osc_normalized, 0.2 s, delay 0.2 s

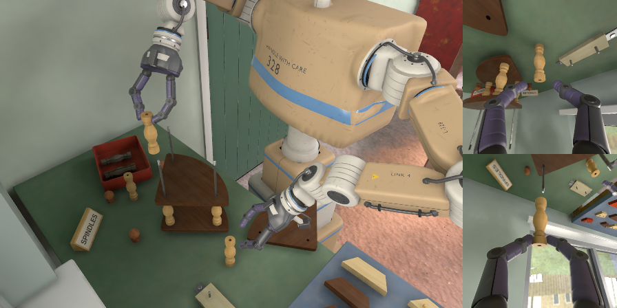R 502 -1 395, 54 34 -77, -54 84 0, 18, tips 0 -18 146, 0 17 146. L 393 213 132, 52 -38 -77, 58 81 -1, 43, tips 0 30 146, 0 -29 147. Base. Camera 687 590 802, -42 -62 -66, -83 56 0

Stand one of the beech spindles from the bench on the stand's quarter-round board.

[0.001, 0.002, -0.030, 0.000, 0.000, 0.000, 0.95, 0.000, 0.000, 0.000, 0.000, 0.000, 0.000, 0.002, -0.003, -0.001, 0.000, 0.000, 0.000, 0.32, 0.000, 0.000, 0.000, 0.000, 0.000, 0.000, 0.000, 0.000, 0.000]
